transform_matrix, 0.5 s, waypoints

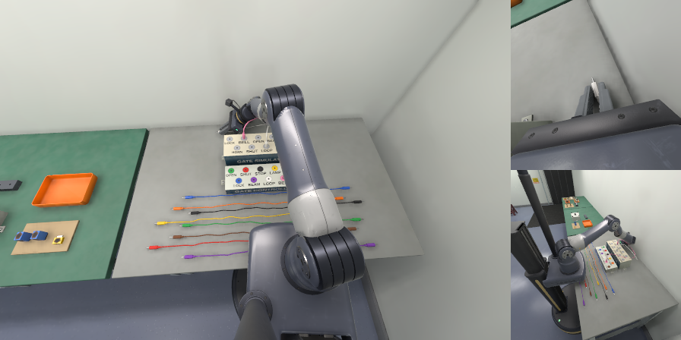R 636 335 15, -2 75 -67, 100 2 0, 13. Base. Camera 7 156 740, 50 1 -87, 3 -100 0
matrix: -0.017 1.000 -0.016 0.636 0.665 0.023 0.746 0.335 0.747 0.002 -0.665 0.015; gripper: 0.013
base: 0.000 0.000 0.000

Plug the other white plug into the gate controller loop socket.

matrix: -0.018 1.000 -0.008 0.639 0.666 0.018 0.745 0.336 0.745 0.009 -0.666 0.027; gripper: 0.000
